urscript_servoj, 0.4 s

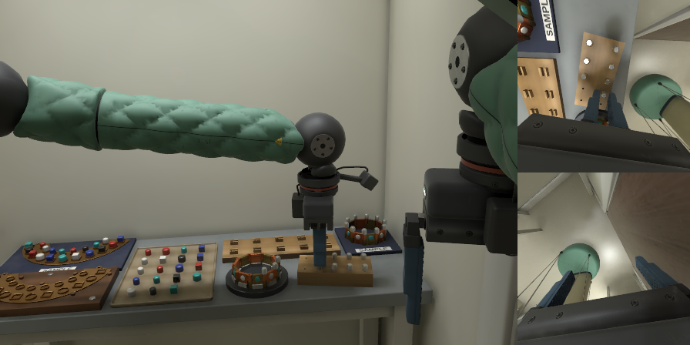R joints -26 26 15 141 33 -115 12, 354 -412 1018, 0 0 -100, 0 -100 0, 110. L joints 55 3 -87 73 -124 80 -12, 708 -220 872, 0 0 -100, -99 -11 0, 15. Torso joints 944. Base. Camera -13 -324 1256, 92 26 -30, 26 -96 -6
servoj([-0.4610, 0.4560, 0.2649, 2.4644, 0.5778, -2.0034, 0.2166]) # right
rq_move(0) # right
servoj([0.9643, 0.0586, -1.5212, 1.2693, -2.1581, 1.4034, -0.2166]) # left
rq_move(219) # left
set_torso([0.944])
set_base([0.000, 0.000, 0.0000])

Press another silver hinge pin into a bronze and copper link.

servoj([0.9570, 0.0547, -1.5265, 1.2536, -2.1625, 1.3897, -0.2223]) # left
